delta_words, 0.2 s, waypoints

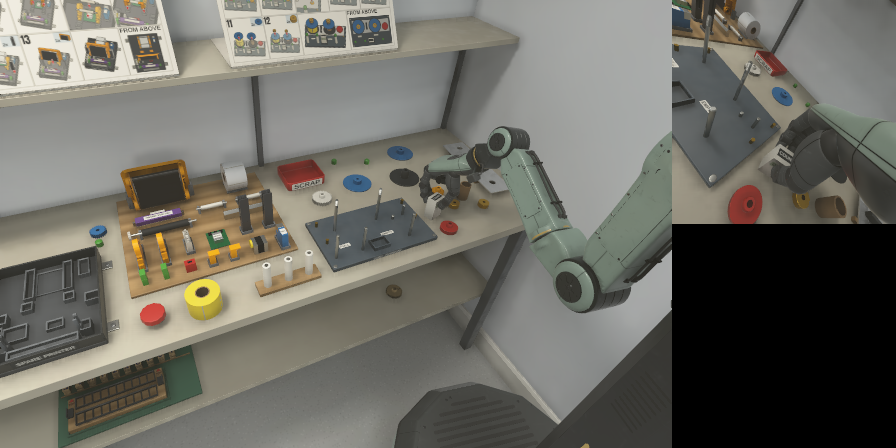R 315 691 889, 0 100 0, -69 0 72, 23, tips 20 36 148, 30 78 150, 8 78 149, -13 49 71. Base. Camera 747, 4 67 75, 100 -6 0

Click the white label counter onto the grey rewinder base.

R left 1 up 9 near 3 tipaway 0 close 15t501516496i499492498m500492497r500501498
